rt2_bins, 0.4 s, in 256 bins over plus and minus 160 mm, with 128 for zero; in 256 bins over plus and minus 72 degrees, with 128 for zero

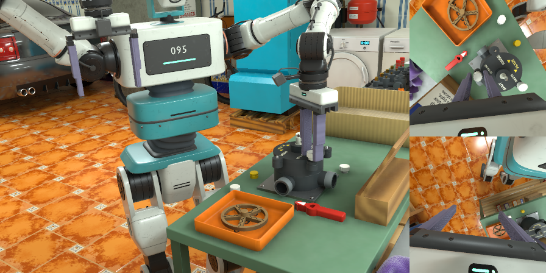R 290 -234 308, 0 0 -100, 0 100 0, 128. L 522 188 116, 0 0 -100, -100 2 0, 35. Camera 1325 -416 528, -87 35 -34, 40 91 -7

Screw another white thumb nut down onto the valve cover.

0 128 128 128 128 128 128 0 128 128 127 128 128 152 255
